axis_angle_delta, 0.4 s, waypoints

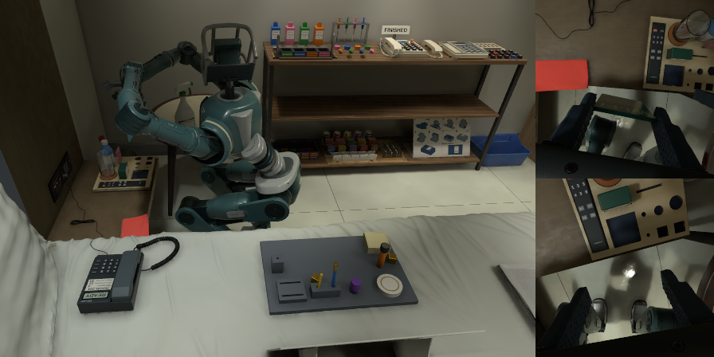R 457 0 684, 4 0 -100, 29 -96 1, 75. L 388 174 809, 24 6 -97, 21 -98 -1, 59. Base. Camera -414 1402 1547, 16 -80 -59, -97 -22 4

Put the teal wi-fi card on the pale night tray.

right position: -4.5 -10.9 9.0; rotation: 0.06 -0.43 -0.90 20.3
left position: 0.0 0.0 0.0; gripper: 5.7
base: 0.0 0.0 0.0
